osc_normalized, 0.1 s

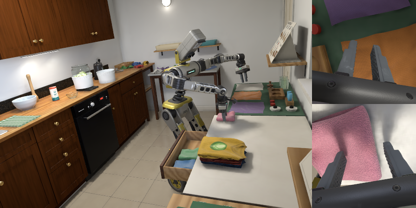R 476 -135 834, -1 18 -98, 38 -91 -17, 61. L 389 357 966, 31 -29 -90, -94 6 -34, 24. Base. Camera 1284 -1514 1501, -70 64 -31, 70 70 -14

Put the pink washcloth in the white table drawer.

[0.000, 0.000, -0.014, 0.000, 0.000, 0.000, -0.11, 0.000, 0.000, 0.000, 0.000, 0.000, 0.000, 0.57, 0.000, 0.000, 0.000]
